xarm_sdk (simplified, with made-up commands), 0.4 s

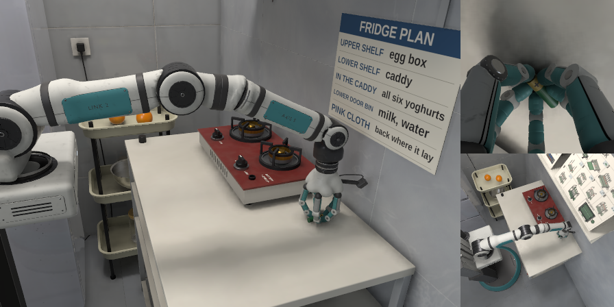R 793 -80 13, 1 0 -100, -100 -9 -1, 23, tips 0 -19 145, 12 -3 145, 12 14 145, -14 16 144, -13 -4 145. Base. Camera 237 -842 626, 31 85 -42, 94 -34 2
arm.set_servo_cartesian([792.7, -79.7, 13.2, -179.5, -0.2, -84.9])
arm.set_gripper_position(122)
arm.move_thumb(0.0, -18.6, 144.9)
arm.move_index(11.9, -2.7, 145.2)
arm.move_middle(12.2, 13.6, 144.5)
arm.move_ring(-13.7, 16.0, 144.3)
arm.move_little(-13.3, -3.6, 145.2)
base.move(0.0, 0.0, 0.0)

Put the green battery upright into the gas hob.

arm.set_servo_cartesian([789.6, -77.5, 65.7, -179.5, 0.1, -84.4])
arm.set_gripper_position(41)
arm.move_thumb(0.0, -16.4, 144.1)
arm.move_index(2.7, -3.5, 141.3)
arm.move_middle(7.4, 11.9, 142.8)
arm.move_ring(-9.7, 14.9, 143.4)
arm.move_little(-3.7, -3.4, 140.9)
base.move(0.0, 0.2, 0.0)
